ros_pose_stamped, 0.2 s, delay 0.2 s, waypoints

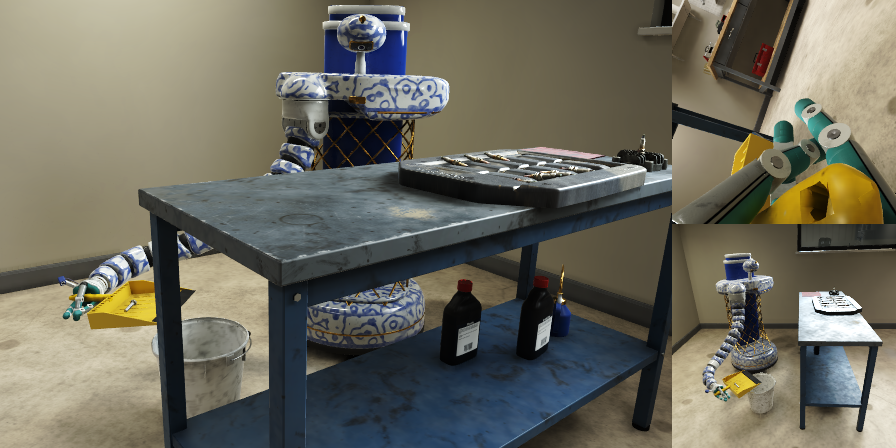R 787 -734 361, 99 11 -3, -4 9 -100, 29, tips 0 33 129, 13 12 155, -14 8 155. Camera 2146 178 1031, -96 -12 -26, -13 99 3
pose: {position: {x: 0.7869, y: -0.7336, z: 0.3607}, orientation: {x: -0.514, y: 0.503, z: -0.438, w: 0.540}}
gripper: {position: 0.0288}
thumb: {thumb_x: 0.0000, thumb_y: 0.0334, thumb_z: 0.1291}
index: {index_x: 0.0128, index_y: 0.0121, index_z: 0.1551}
middle: {middle_x: -0.0141, middle_y: 0.0077, middle_z: 0.1552}

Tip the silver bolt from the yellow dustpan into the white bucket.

pose: {position: {x: 0.7868, y: -0.7334, z: 0.3417}, orientation: {x: -0.516, y: 0.504, z: -0.427, w: 0.545}}
gripper: {position: 0.0293}
thumb: {thumb_x: 0.0000, thumb_y: 0.0349, thumb_z: 0.1277}
index: {index_x: 0.0129, index_y: 0.0123, index_z: 0.1557}
middle: {middle_x: -0.0161, middle_y: 0.0037, middle_z: 0.1552}
